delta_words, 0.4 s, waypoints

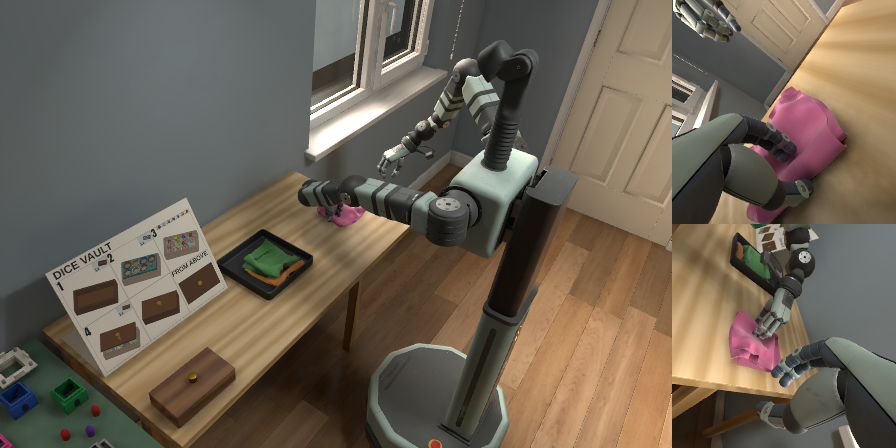R 272 1068 1665, -15 99 -7, -93 -16 -32, 27, tips 13 20 104, 20 59 105, 5 59 105, -8 34 55. L 82 1179 1544, 6 99 9, -64 11 -76, 30, tips 13 -17 105, 20 -59 106, 5 -60 105, -9 -33 55. Base. Camera 1194, 5 62 79, 100 -8 0

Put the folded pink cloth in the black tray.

R right 0 open 1t500500500i500500500m500500500r500500499 L right 4 down 2 away 3 tipaway 0 close 11t500494500i500504500m500505500r500500500 B500500500
